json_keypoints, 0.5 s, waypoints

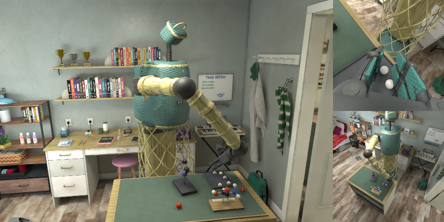R 534 61 76, -67 -22 -71, -31 95 -1, 29. Camera 1572 -811 769, -86 44 -25, 46 89 -1
{"arm": {"points": [614.5, 87.0, 161.2, 541.4, 37.3, 76.5, 526.4, 83.8, 76.2]}}

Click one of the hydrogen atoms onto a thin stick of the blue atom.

{"arm": {"points": [615.3, 87.2, 130.0, 542.1, 37.5, 45.3, 527.2, 84.1, 45.0]}}
